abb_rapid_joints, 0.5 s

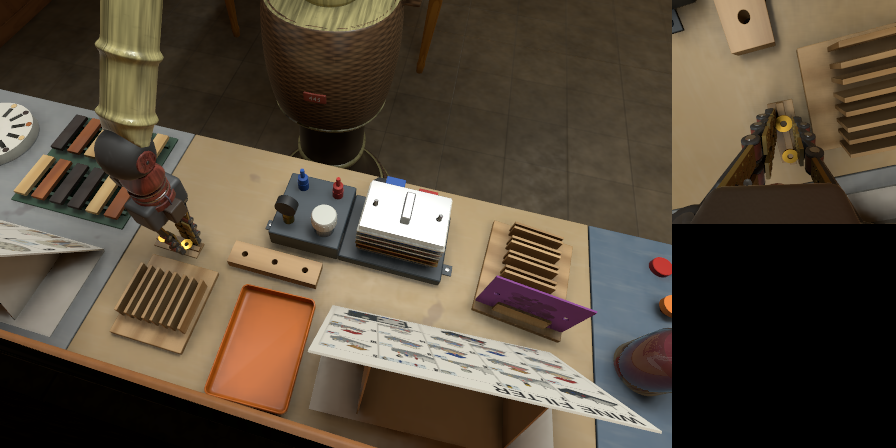R joints 14 47 15 83 1 34 -91, 671 -158 32, 1 1 -100, 97 -24 1, 21. Torso joints 279. Base. Camera 983 227 785, -49 -10 -87, -23 97 2
MoveAbsJ [14.1,47.2,15.0,83.0,1.0,34.0,-91.0], vmax, fine, tool0;
g_MoveTo 21.2;
Set_torso [278.9];
Set_base [0.0,0.0,0.0];

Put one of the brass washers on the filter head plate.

MoveAbsJ [9.2,36.0,14.9,90.9,0.5,37.1,-72.1], vmax, fine, tool0;
g_MoveTo 18.4;
Set_base [0.1,0.0,0.0];
